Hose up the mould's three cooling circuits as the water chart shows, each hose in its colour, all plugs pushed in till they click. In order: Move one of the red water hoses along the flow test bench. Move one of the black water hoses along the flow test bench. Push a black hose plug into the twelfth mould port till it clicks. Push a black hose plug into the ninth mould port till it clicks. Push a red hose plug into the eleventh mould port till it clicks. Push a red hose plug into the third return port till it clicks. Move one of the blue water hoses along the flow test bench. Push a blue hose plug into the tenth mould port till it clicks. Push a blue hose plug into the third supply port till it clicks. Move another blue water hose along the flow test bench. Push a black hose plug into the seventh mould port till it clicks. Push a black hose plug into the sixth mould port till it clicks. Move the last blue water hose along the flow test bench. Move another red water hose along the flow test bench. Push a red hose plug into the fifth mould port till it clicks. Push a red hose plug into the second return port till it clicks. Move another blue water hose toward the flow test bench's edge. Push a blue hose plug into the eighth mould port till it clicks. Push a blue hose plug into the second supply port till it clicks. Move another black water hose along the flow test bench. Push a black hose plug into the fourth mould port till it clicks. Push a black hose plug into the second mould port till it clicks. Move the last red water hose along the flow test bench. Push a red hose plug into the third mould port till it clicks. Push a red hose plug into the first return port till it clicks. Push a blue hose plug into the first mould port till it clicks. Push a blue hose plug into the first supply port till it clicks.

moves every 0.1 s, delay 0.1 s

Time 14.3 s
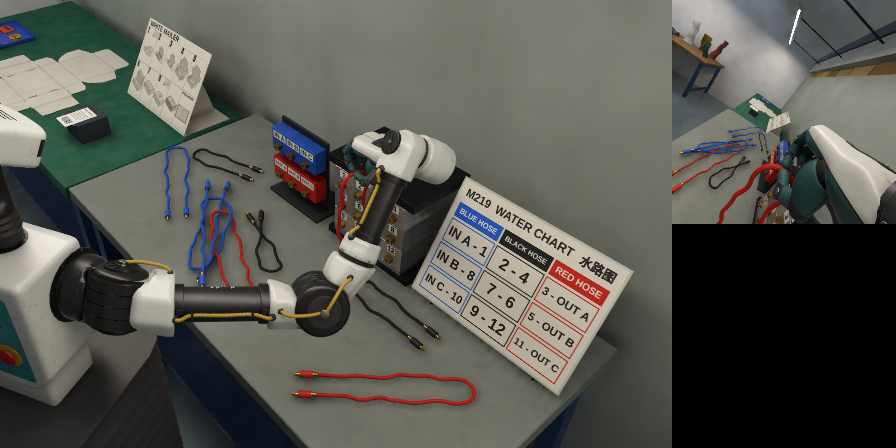C540 R510688518469588535447453571000t518536607i519553608m507545563r490543556l478542551e492704443

hold
hold
hold
hold
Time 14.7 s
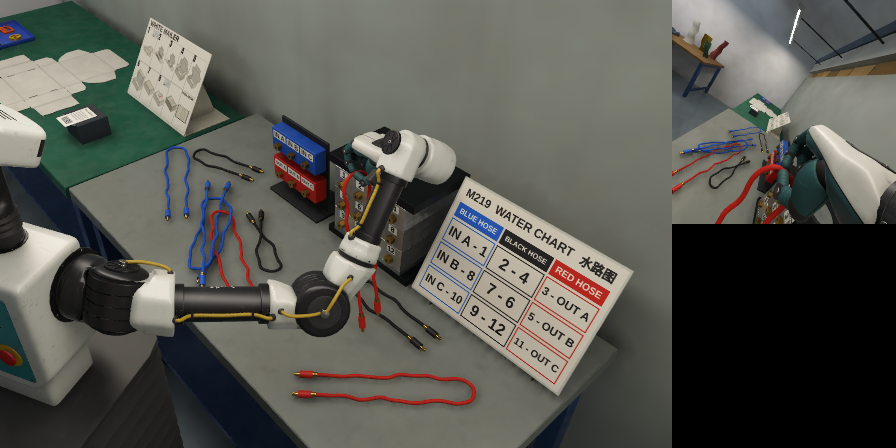C540 R510688518469588535447453571000t518536607i519553608m507545563r490543556l478542551e492704443

hold
hold
hold
hold
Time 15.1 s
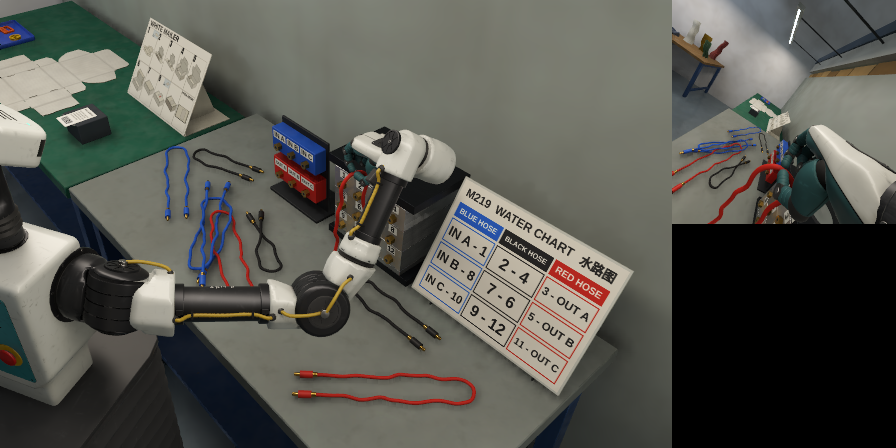C540 R510688518469588535447453571000t518536607i519553608m507545563r490543556l478542551e492704444

hold
hold
hold
hold
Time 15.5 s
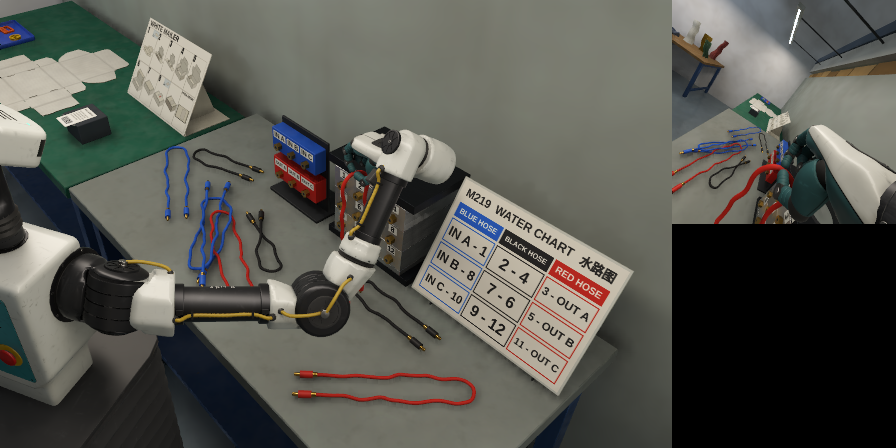C540 R510688518469588535447453571000t518536607i519553608m507545563r490543556l478542551e492704443

hold
hold
hold
hold
